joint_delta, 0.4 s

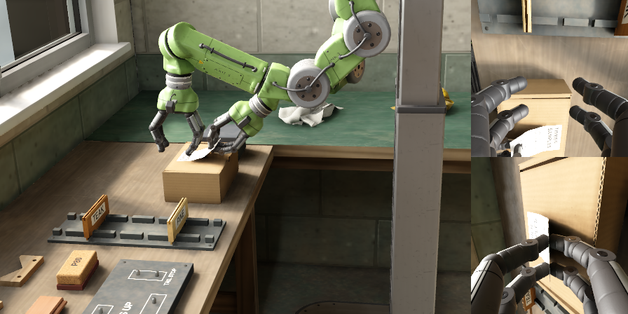R joints -66 -20 24 96 -15 -97 -84, 392 73 117, 75 -2 -66, -66 1 -75, 0, tips 18 -6 145, 18 5 145, -18 5 146, -18 -6 145. L joints 4 -26 62 80 125 142 -59, 450 224 167, 10 0 -99, 99 1 10, 50, tips 18 33 146, 18 -33 147, -18 -33 147, -18 32 146. Torso joints 759. Base. Camera -35 1810 745, 20 -92 -35, -98 -19 -5

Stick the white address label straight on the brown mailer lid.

R570521539487669426435500t500511495i500484492m500483491r500517491 L500500500500500500500499t500500500i500500500m500500500r500500500 B500500500
